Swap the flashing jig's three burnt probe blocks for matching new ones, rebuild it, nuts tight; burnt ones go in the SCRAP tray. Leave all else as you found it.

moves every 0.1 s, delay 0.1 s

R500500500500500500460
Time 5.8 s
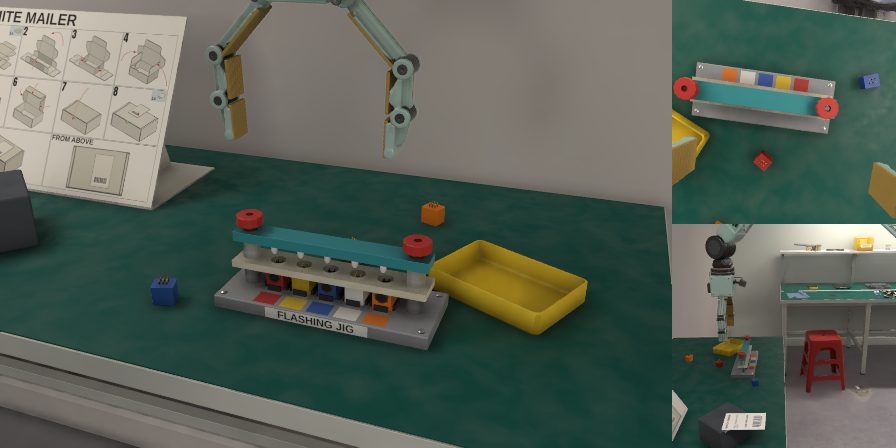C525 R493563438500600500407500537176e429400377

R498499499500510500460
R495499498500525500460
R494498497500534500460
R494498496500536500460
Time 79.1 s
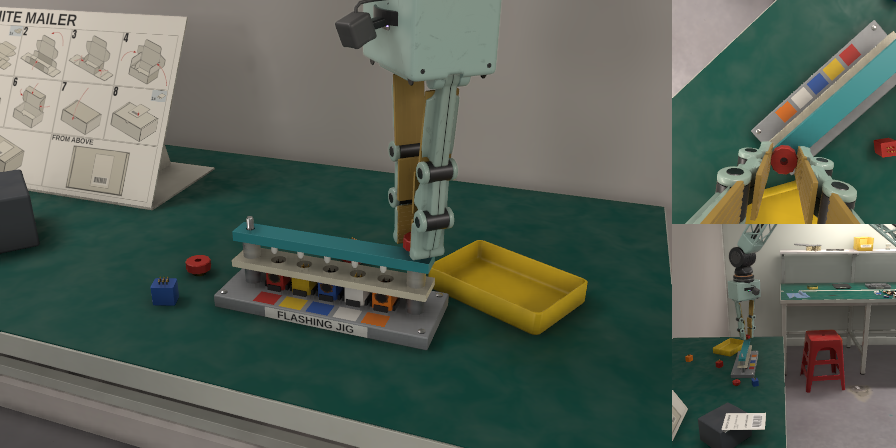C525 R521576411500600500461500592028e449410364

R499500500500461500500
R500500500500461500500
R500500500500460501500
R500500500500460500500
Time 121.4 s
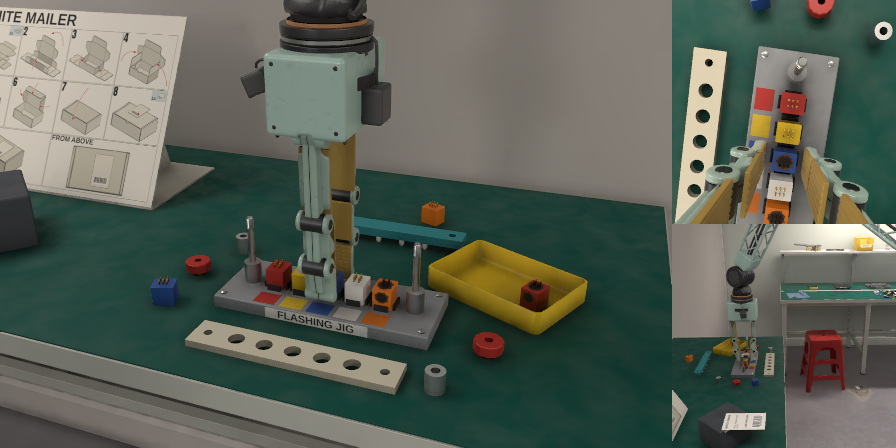C525 R498592420500600500536500593043e443412375

hold
hold
hold
hold
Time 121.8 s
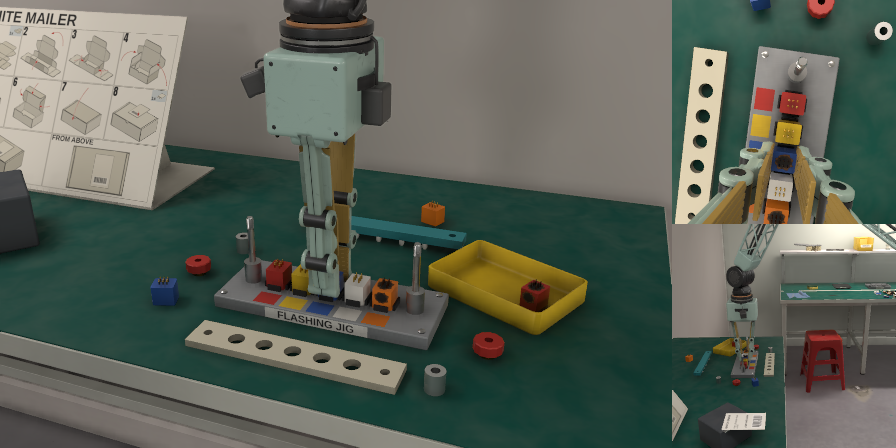C525 R498591420500600500536500593025e443412375

hold
R500495500500500500496
R500486500
R502473500500502500500
R506462501500506500500
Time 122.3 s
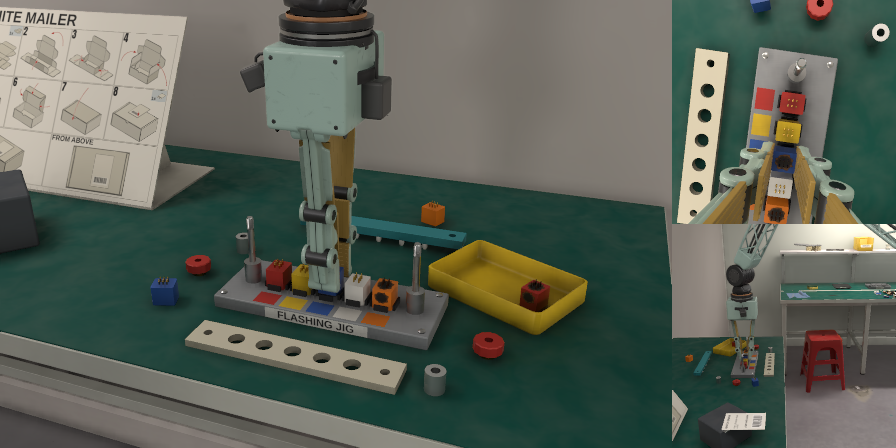C525 R498589420500600500536500593024e442411374

R518458502500509501500
R534462503500510501500
R549475505500511501500
R557489507500512500500
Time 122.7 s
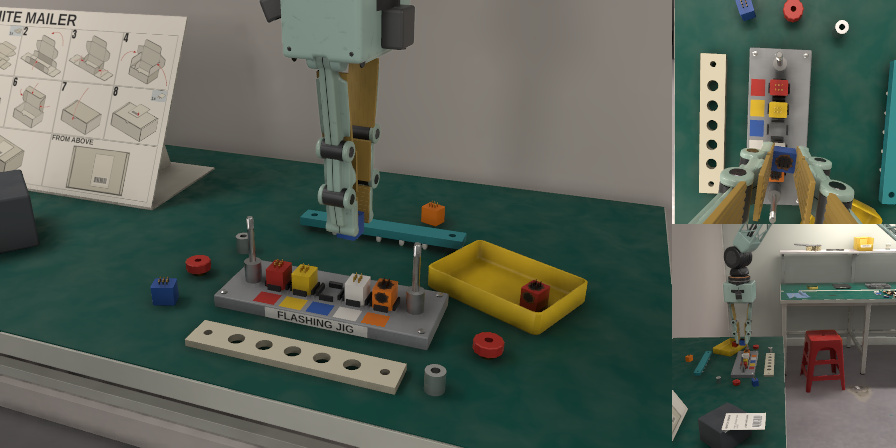C525 R506572421500600500547500588024e440404369

R560504507500512499500
R559515506500511498500
R555522506501511498500
R550528505501510497500
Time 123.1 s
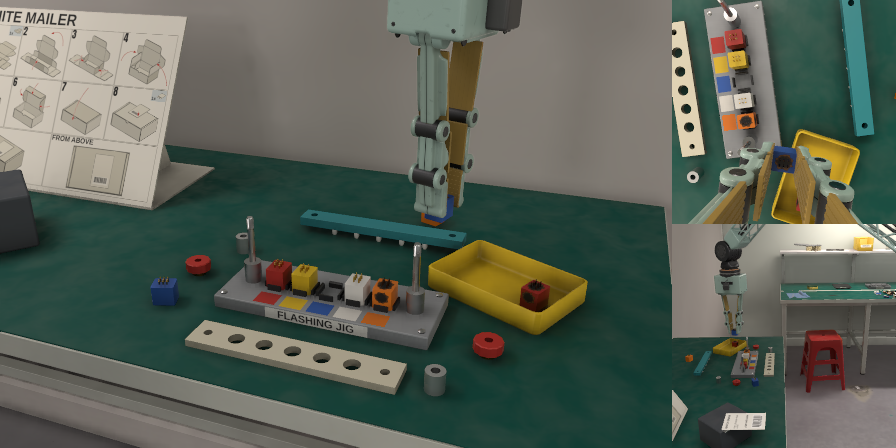C525 R530571423498600499562502579024e453419369

R539530504501509497500
R524528503501507497500
R512519501501504497500
R504509500
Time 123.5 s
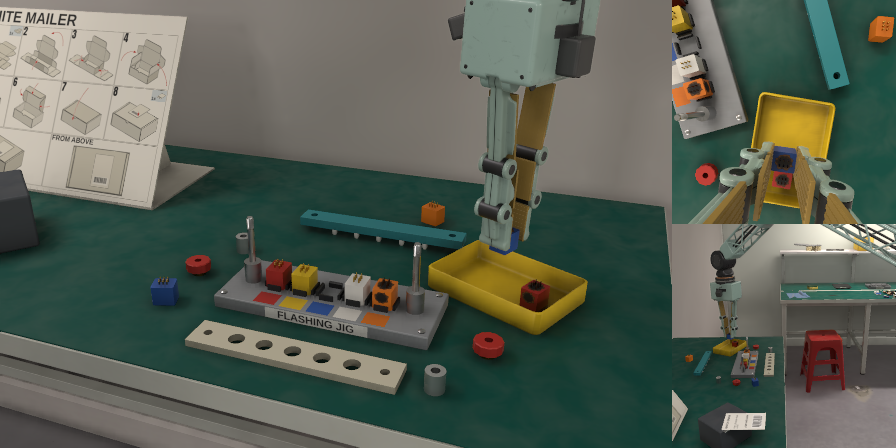C525 R547582425498600499572502570024e464436371

hold
hold
hold
R500508500
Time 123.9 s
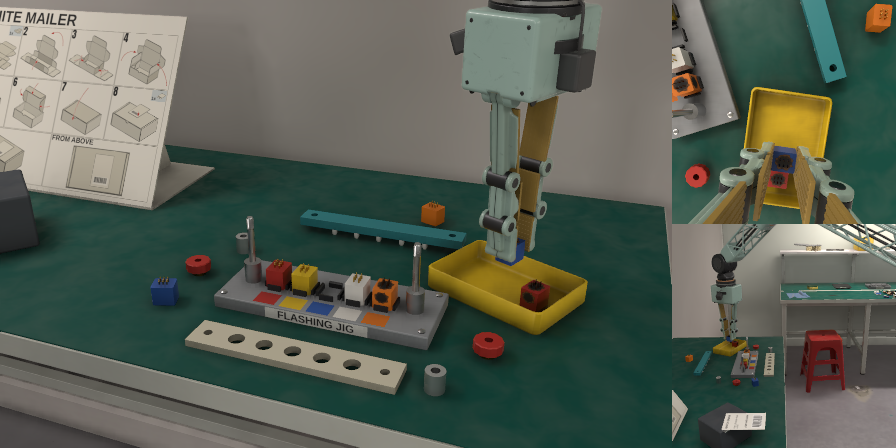C525 R548584425500600500573500569024e464437371

R500514500
R500518500
R500516500
R500513500
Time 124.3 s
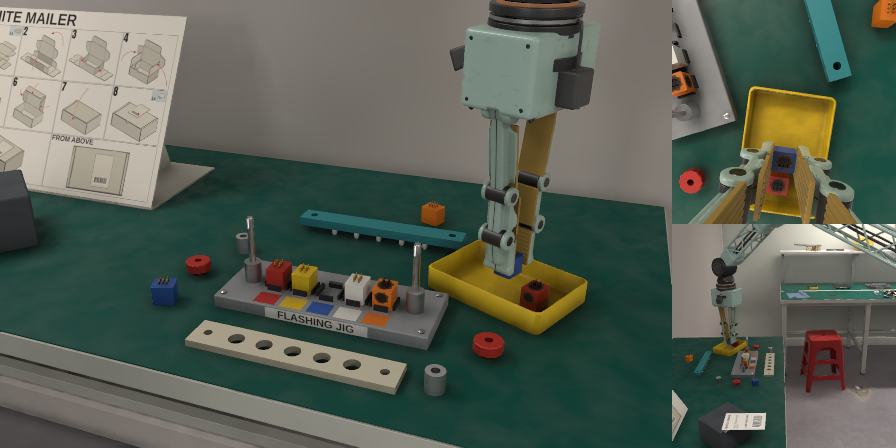C525 R548589425499600500573501569024e465440372

R500511500
R500507500
R500505500
hold
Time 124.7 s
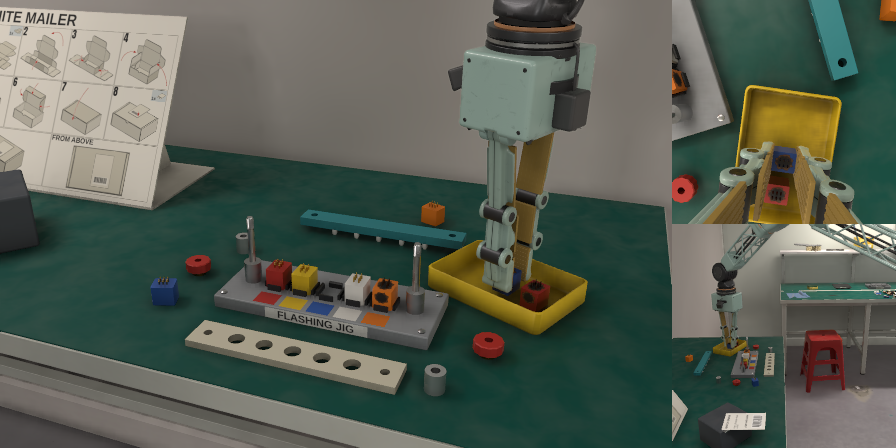C525 R548594425500600500572500569024e466443372

hold
R500500500500500500518
hold
hold
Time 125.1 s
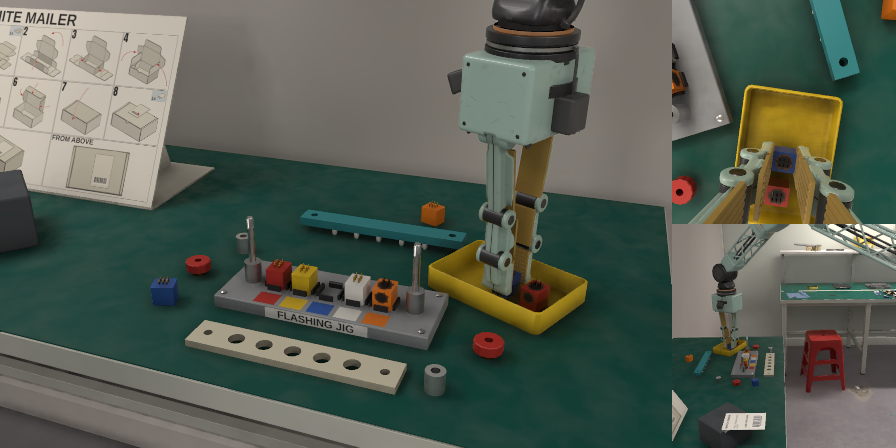C525 R548594425500600500573500569024e466443372

hold
hold
hold
R500499500
R500493500
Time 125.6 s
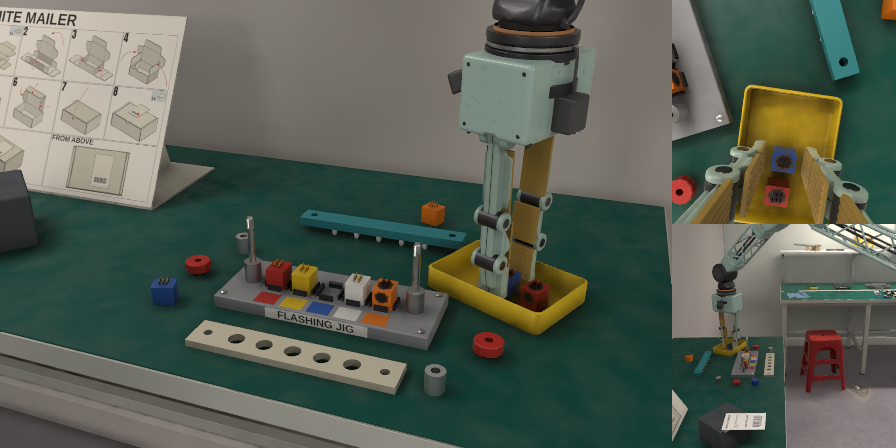C525 R548594425500600500573500569043e466443373

R498485500500501500500
R488476500500504500500
R476470500500507500500
R463468499500510500500
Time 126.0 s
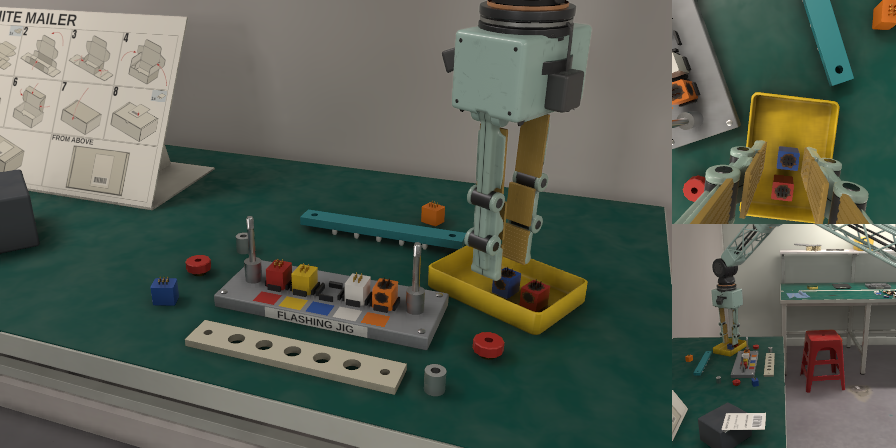C525 R545587425500600500575500566043e464438372

R453471498500511501500
R447476499499511501500
R445478499499511501500
R444482499499512502500
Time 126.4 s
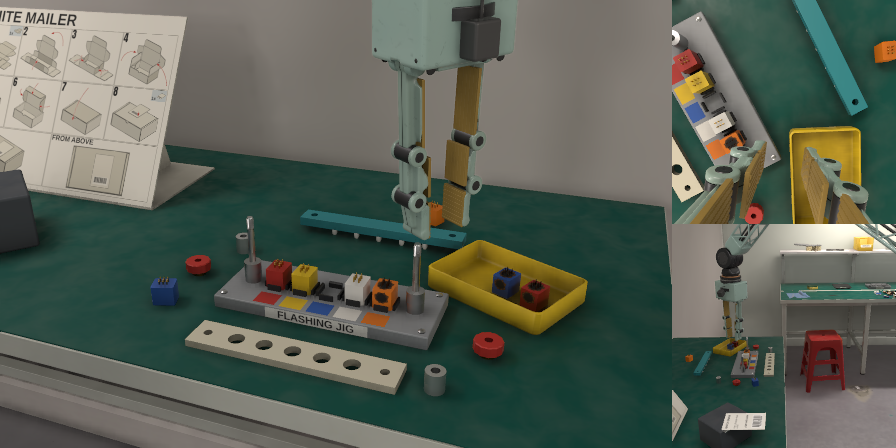C525 R524575425502600501585498553043e451417370

R444484498499512503500
R443488499499511503500
R442490499499511503500
R442493499499511503500
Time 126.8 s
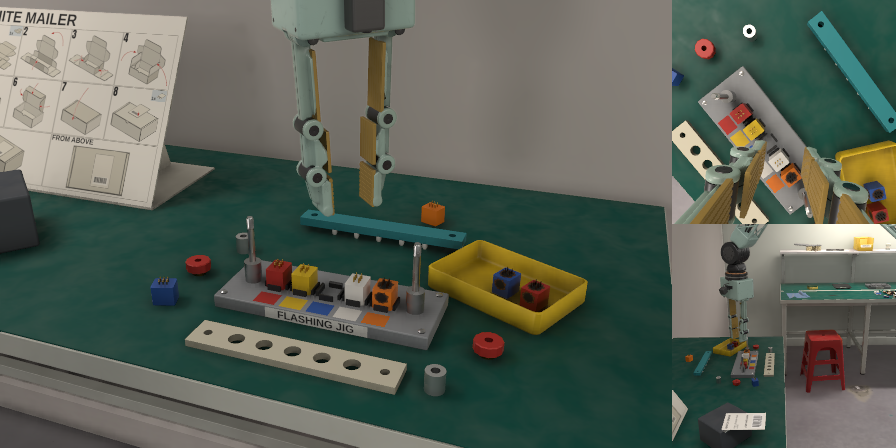C525 R496568424502600501594498535042e432398370

R442496498499511502500
R442501499499511502500
R443506499499511503500
R445514499499512503500
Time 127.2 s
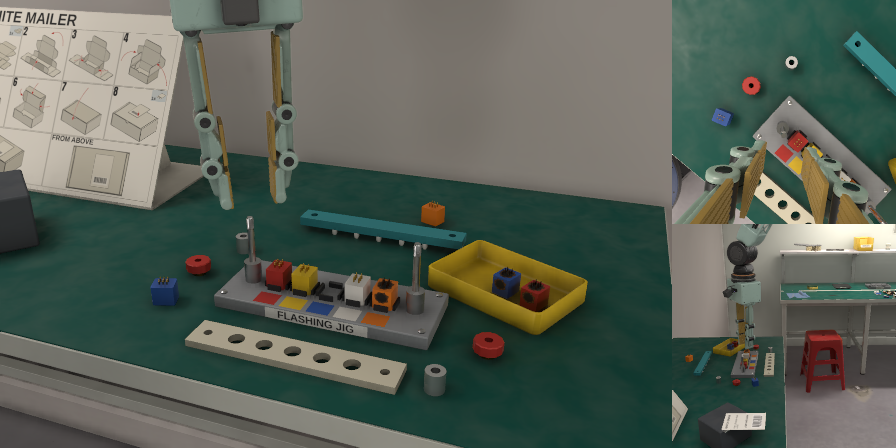C525 R474567424502600501598497520043e422391371

R448522499499512502500
R458531499499510502500
R470537499500509502500
R483534499500508502500
